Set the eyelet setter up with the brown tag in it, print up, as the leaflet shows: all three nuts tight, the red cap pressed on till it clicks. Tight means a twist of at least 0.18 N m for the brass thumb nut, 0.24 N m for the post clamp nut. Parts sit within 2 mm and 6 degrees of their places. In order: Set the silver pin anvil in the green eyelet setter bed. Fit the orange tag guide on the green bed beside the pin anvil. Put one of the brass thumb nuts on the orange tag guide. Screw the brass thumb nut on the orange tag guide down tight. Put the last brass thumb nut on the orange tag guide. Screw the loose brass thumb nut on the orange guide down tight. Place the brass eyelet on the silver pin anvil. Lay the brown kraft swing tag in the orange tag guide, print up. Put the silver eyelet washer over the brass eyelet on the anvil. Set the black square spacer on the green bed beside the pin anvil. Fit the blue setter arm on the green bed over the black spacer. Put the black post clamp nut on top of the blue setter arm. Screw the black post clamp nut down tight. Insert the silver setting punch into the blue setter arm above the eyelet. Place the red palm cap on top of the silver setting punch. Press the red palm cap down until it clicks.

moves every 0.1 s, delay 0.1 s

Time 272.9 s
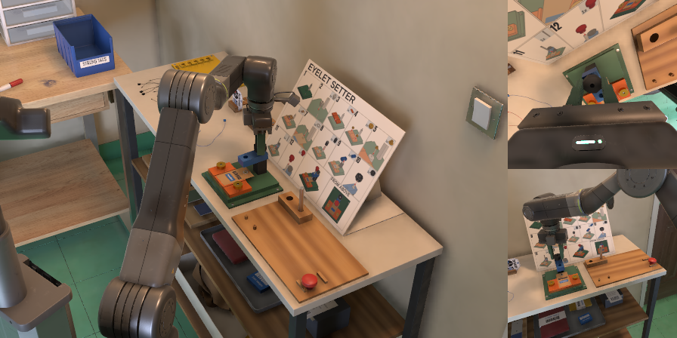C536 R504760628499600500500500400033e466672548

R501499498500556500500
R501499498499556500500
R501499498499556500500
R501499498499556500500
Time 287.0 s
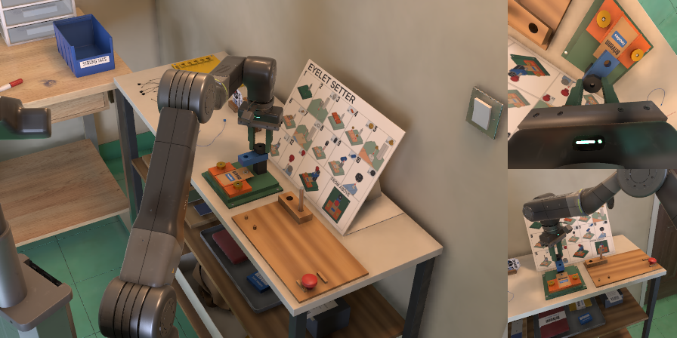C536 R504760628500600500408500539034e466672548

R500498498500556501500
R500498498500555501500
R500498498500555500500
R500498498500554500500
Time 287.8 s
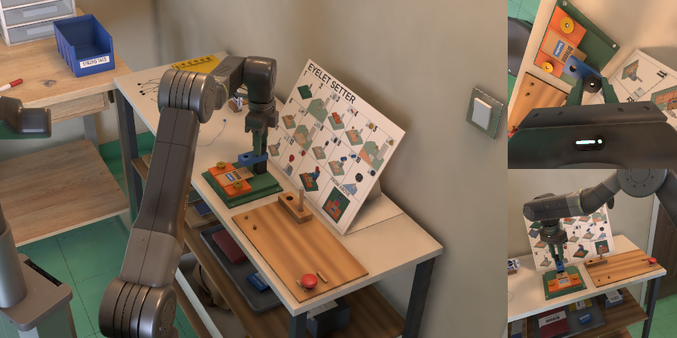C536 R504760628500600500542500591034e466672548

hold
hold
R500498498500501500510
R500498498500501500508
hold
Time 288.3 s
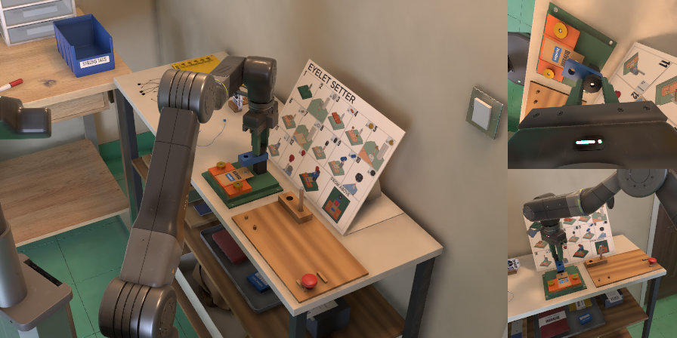C536 R504760628500600500549500587034e466672548

hold
R500495499
R500487499
R503483494500499500500
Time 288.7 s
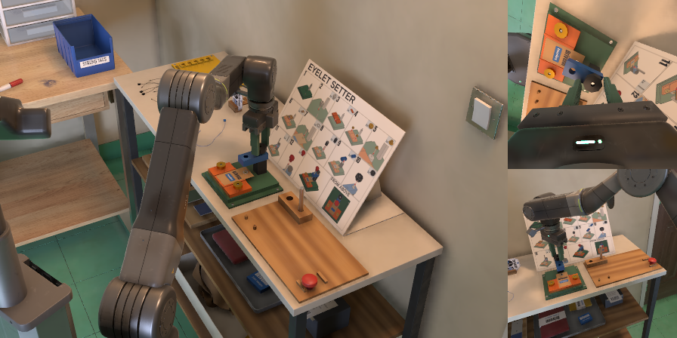C536 R504759627500600500550500587042e466672547

R508484486500497500500
R514487475500493500500
R520491464500488500500
R525493456500485500500
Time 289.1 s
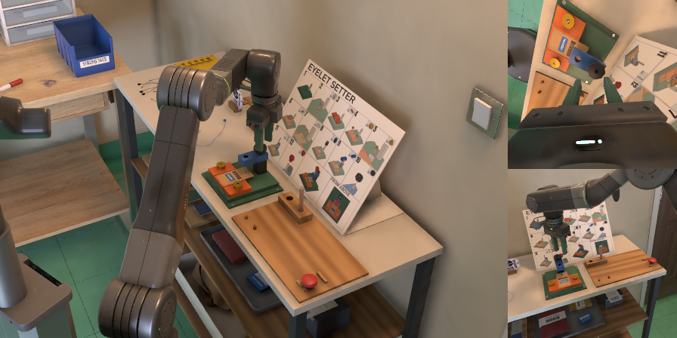C536 R507753622500600500545500589042e467667543

R527495453500483500500
R526496453500482500484
R526497453499483500500
R525498455499484500500
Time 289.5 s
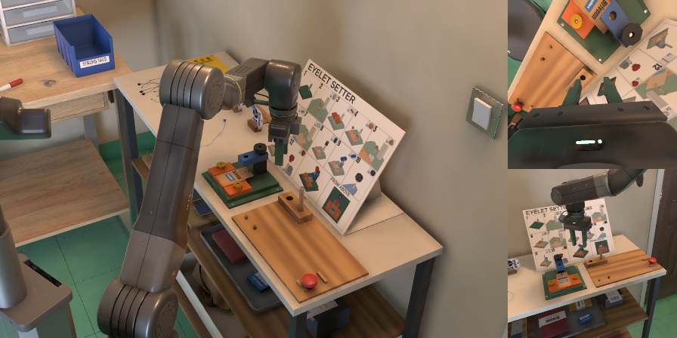C536 R518751602500600500521500598042e471658530

R523499459500486500500
R517502468500490500500
R510507480499495500500
R505507491
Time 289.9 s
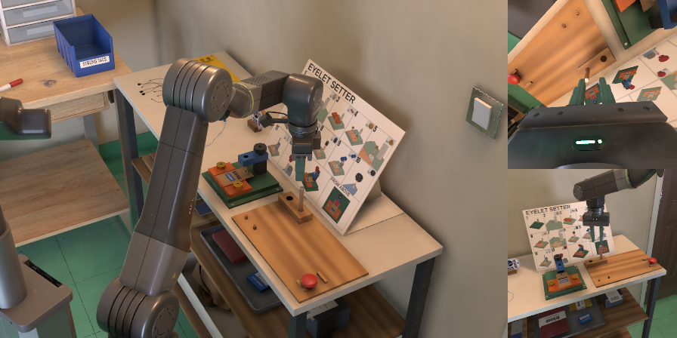C536 R528751585499600500501500600026e474653521

hold
hold
R499499499
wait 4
R499500500
hold
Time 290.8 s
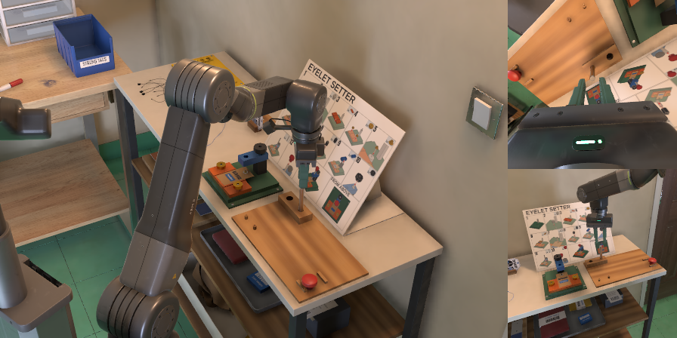C536 R530753583500600499500501600026e475654521

R499499499
hold
R499500499
R499507499501498500500
R500513499501497500500
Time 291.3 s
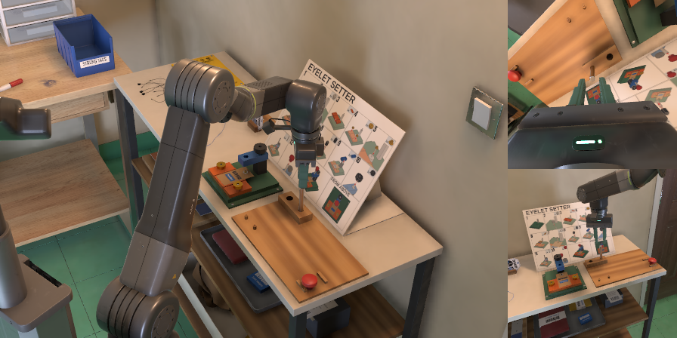C536 R529753583500600499500501600026e475654521

R500517499
R499519499500499500500
R499516499
R500509499
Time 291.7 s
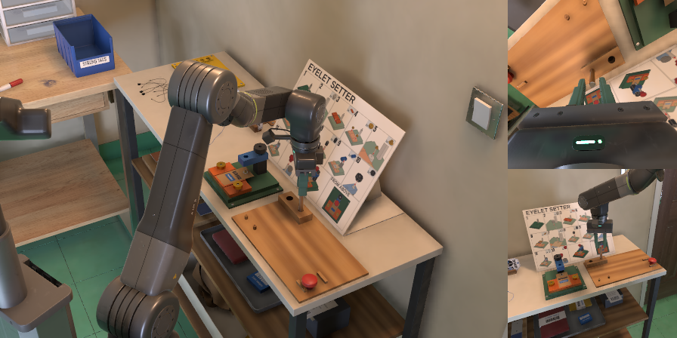C536 R529761583499600500497500600026e476655523

R500504499
hold
hold
R500499499500500499474
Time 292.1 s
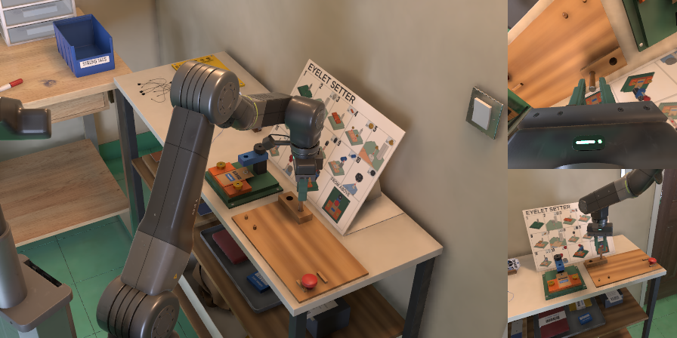C536 R529764583500600500496500600026e477656524

hold
hold
hold
hold
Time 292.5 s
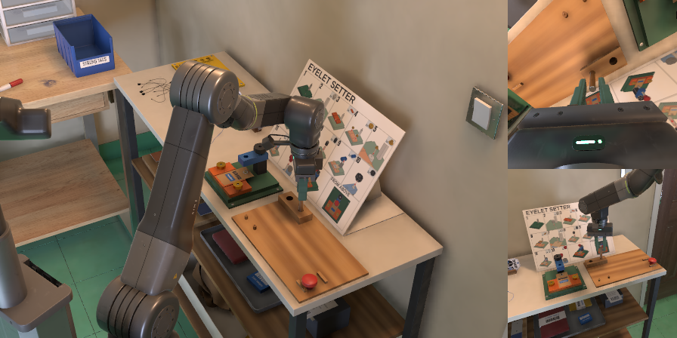C536 R530764583500600500496500600012e476656524

hold
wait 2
R499491499
R499482500
R497478502
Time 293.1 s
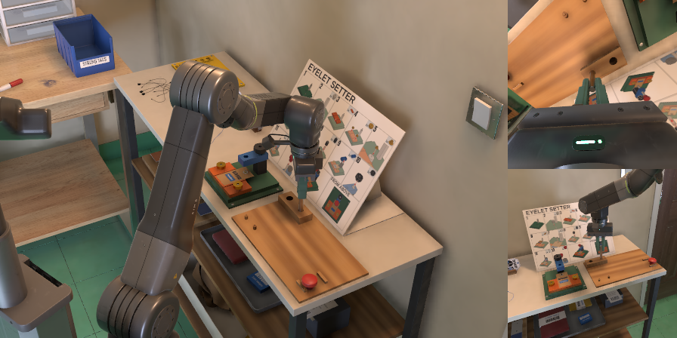C536 R529762583500600500496500600011e476656524

R494478506
R485480515500500501500
R477482524500501501500
R472484532500502501500
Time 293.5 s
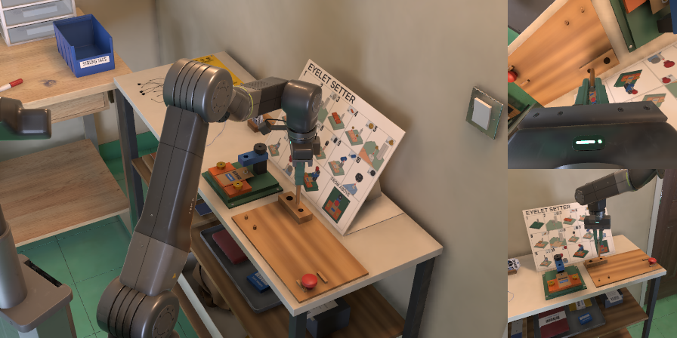C536 R526753586500600500496500600011e473654522

R468484535500502501500
R467485536
R467486536500502501500
R467486536
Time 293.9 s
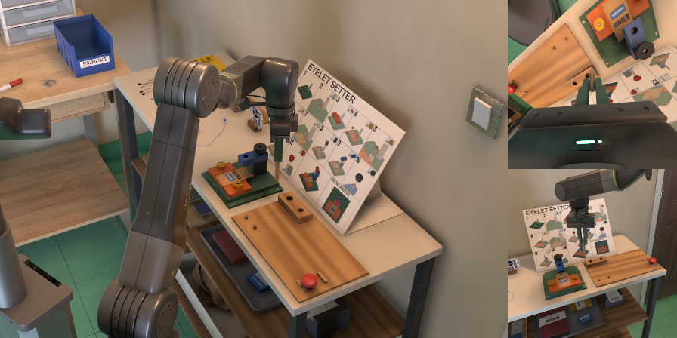C536 R513747602499600499499501600011e467656528

R468487536500502501500
R471490532
R476494527500501500500
R484500517
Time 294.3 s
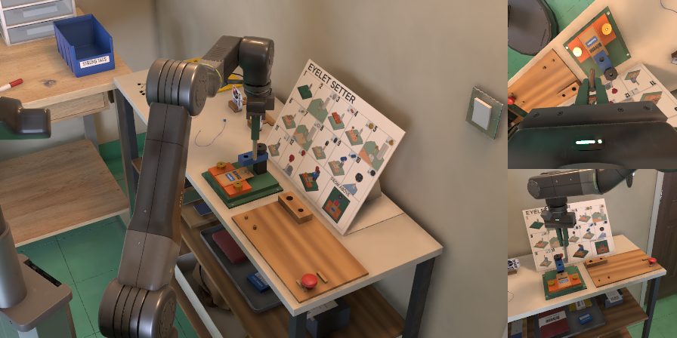C536 R499742617498600499502502600011e462661536

R492505507
R498505502
R500501499
hold
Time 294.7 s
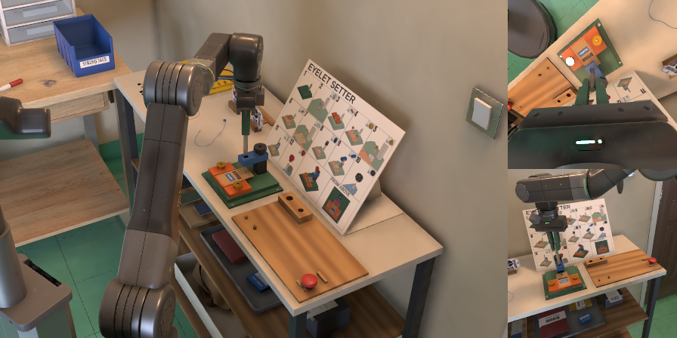C536 R494743623498600498502502600011e461663540

hold
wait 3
R501499498
hold
hold
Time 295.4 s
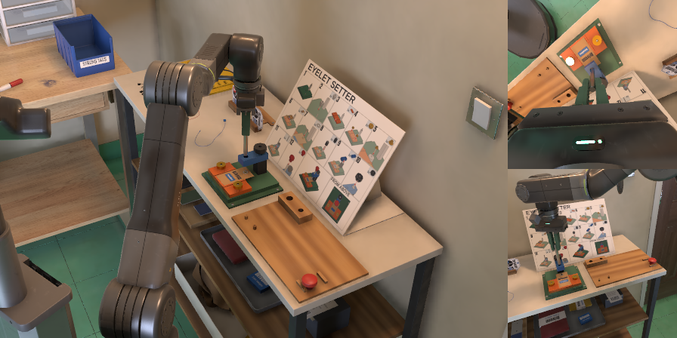C536 R494743623498600499502502600011e461663540

hold
R501499499
R501501499
R501503498
R500505498
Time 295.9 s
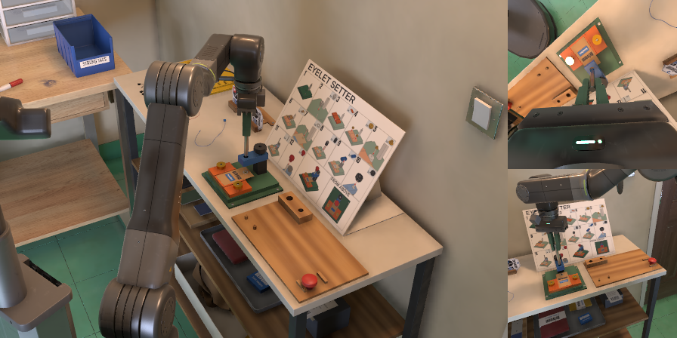C536 R495744623498600498502502600011e461664540

R500509498
R500514499
R500520499
R499523498
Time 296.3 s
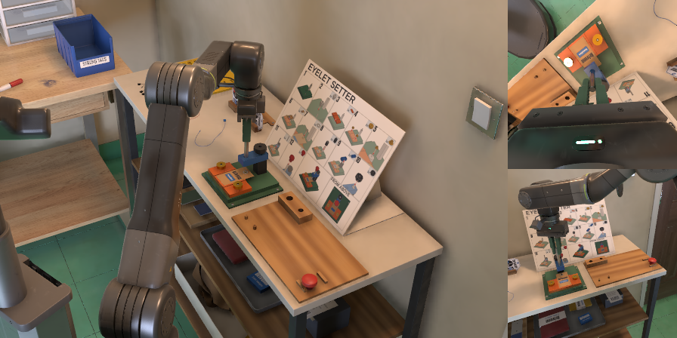C536 R495749622498600499502501600011e461664541

R500518498
R500510498
R500504499
hold
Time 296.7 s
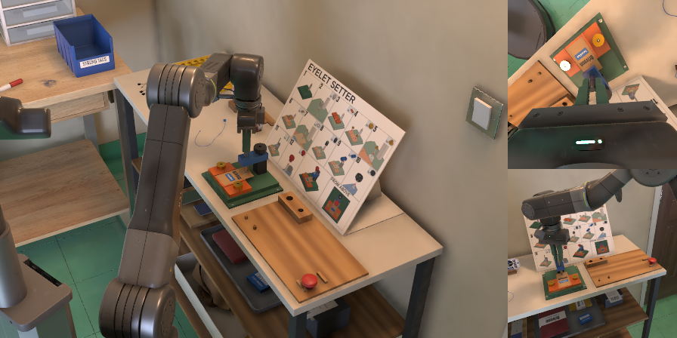C536 R495756622498600499502501600011e461666543

hold
R500499499500500500510
R500499498500500500508
hold
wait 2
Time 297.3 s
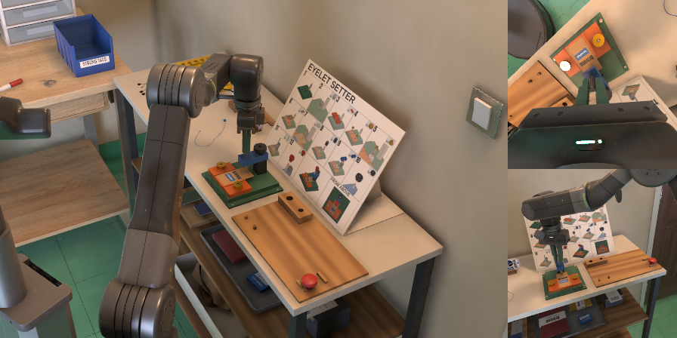C536 R495757622498600498502502600014e461666543

hold
R500497499
R500489499
R501480499
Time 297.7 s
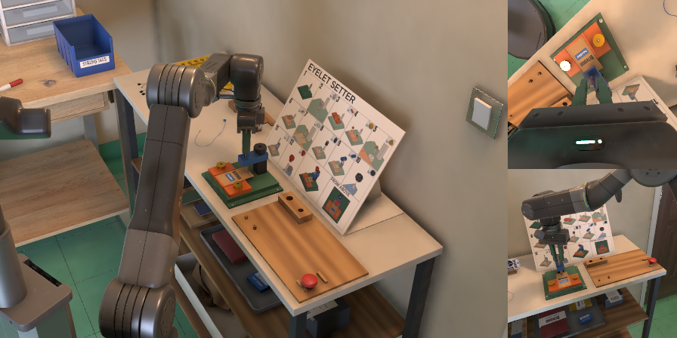C536 R495756622498600498502502600019e461666543

R502478495
R504483489500500500531
R509491477
R513498463
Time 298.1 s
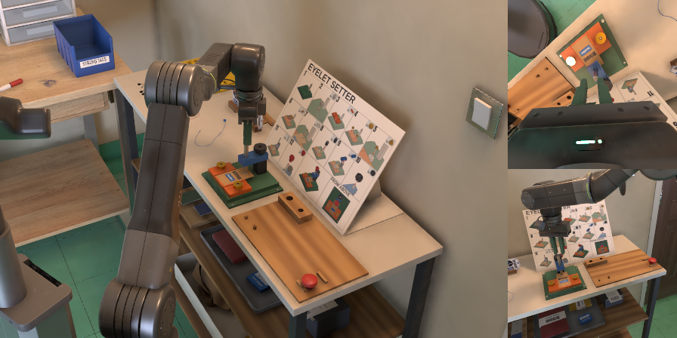C536 R496748619498600499502502600019e461663540

R516504454
R518508450
R519509449
R518509449
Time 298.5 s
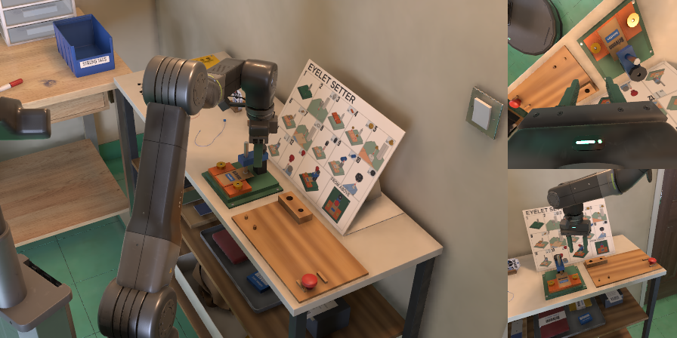C536 R503751599498600499502501600050e463655528

R518509449500500499500
R518510449
R518510449
R518510449
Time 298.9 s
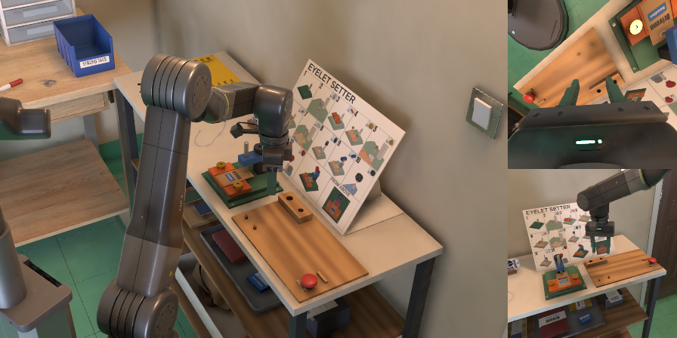C536 R511755577499600499502501600050e465648516

R518509449500500499500
R518509449
R517509449
R517510449500500500500
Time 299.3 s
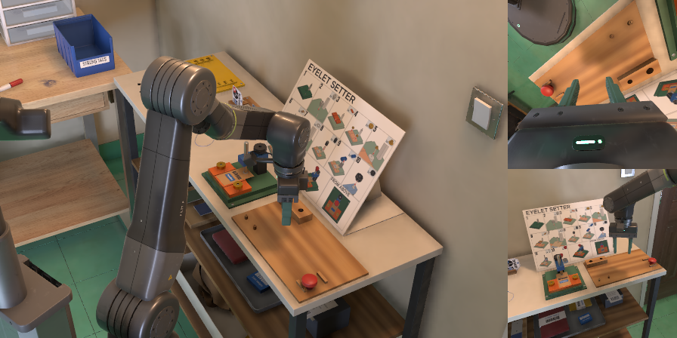C536 R520760555499600499502501600050e467645505

R518510449
R518510450500500499500
R516511453
R514512458
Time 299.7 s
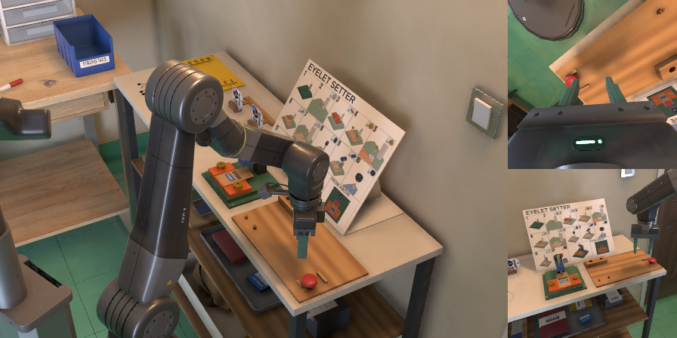C536 R528764533500600500502500600050e470643497

R510513470
R506512483
R502507494
hold
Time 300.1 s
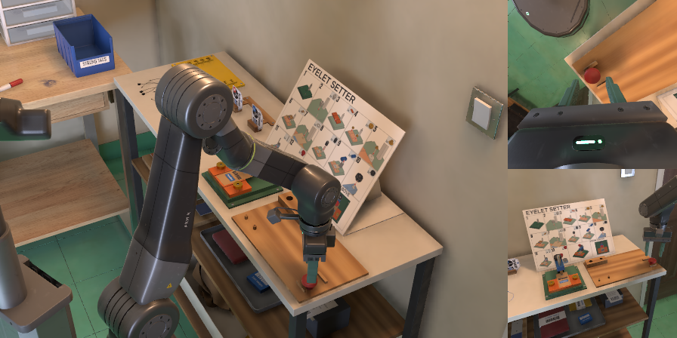C536 R532770522500600500502500600050e474643495

hold
hold
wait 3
R498500500
hold
